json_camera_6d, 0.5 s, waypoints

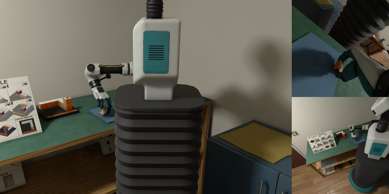R -233 75 1620, 0 95 32, 63 25 -74, 31, tips 15 24 124, 24 71 125, 7 70 125, -10 40 61, -21 40 56. Base. Camera 639, 1 -95 -32
{"arm": {"position": [-0.233, 0.075, 1.620], "rotation": [0.778, -0.199, 0.596, 0.628, 0.251, -0.736], "gripper": 0.031, "thumb": [0.015, 0.024, 0.124], "index": [0.024, 0.071, 0.125], "middle": [0.007, 0.070, 0.125], "ring": [-0.010, 0.040, 0.061], "little": [-0.021, 0.040, 0.056]}, "base": [0.000, 0.000, 0.000]}

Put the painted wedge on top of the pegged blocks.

{"arm": {"position": [-0.307, 0.024, 1.623], "rotation": [0.988, -0.042, 0.149, 0.155, 0.320, -0.935], "gripper": 0.016, "thumb": [0.016, 0.041, 0.120], "index": [0.023, 0.061, 0.123], "middle": [0.006, 0.061, 0.122], "ring": [-0.010, 0.040, 0.058], "little": [-0.021, 0.041, 0.053]}, "base": [-0.001, 0.000, 0.000]}
